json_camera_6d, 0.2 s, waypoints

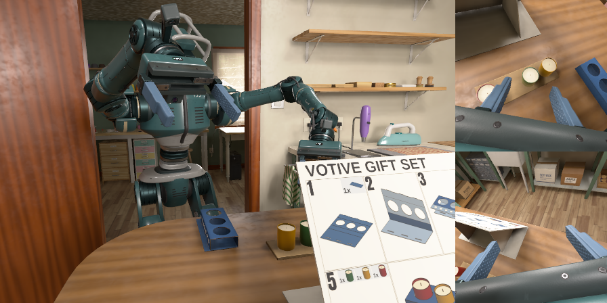R -37 -56 410, 50 73 -46, -77 13 -63, 110. L 228 83 715, -27 85 -46, -90 -6 43, 64. Base. Camera 362, -1 -98 -18
{"right": {"position": [-0.037, -0.056, 0.410], "rotation": [0.396, -0.670, -0.628, -0.769, 0.132, -0.625], "gripper": 0.110}, "left": {"position": [0.228, 0.083, 0.715], "rotation": [-0.337, -0.529, -0.779, -0.901, -0.058, 0.430], "gripper": 0.064}, "base": [0.000, 0.000, 0.000]}

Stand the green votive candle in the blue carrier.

{"right": {"position": [-0.037, -0.059, 0.412], "rotation": [0.396, -0.671, -0.626, -0.769, 0.131, -0.626], "gripper": 0.110}, "left": {"position": [0.228, 0.081, 0.716], "rotation": [-0.337, -0.531, -0.777, -0.902, -0.055, 0.429], "gripper": 0.064}, "base": [0.006, 0.001, -0.015]}
